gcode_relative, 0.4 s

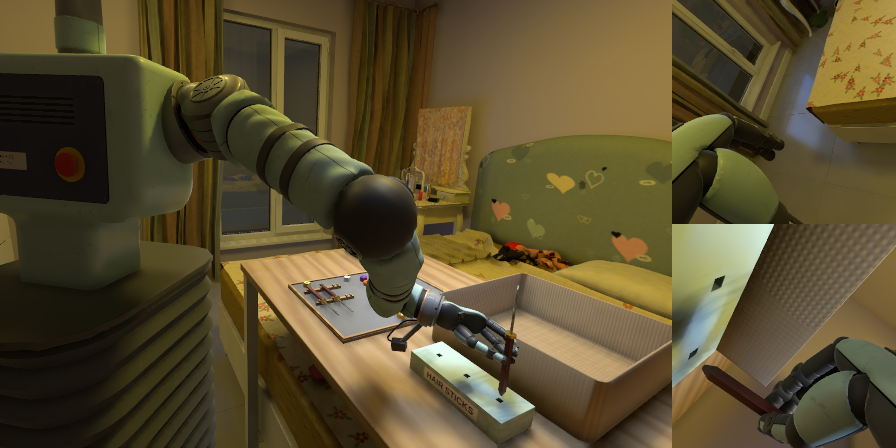R 14 -689 896, -77 -60 -22, 61 -79 0, 4, tips 13 31 104, 18 47 106, 3 47 105. L 446 399 1104, 0 0 -100, -100 0 0, 81, tips 13 10 103, 18 -89 104, 3 -90 105. Base. Camera -513 -500 1209, 96 15 -23, 17 -98 5

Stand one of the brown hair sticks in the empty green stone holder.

T1 G91 G1 X1.2 Y0.9 Z-5.2 A0.6 B-1.7 C0.0 S0.0
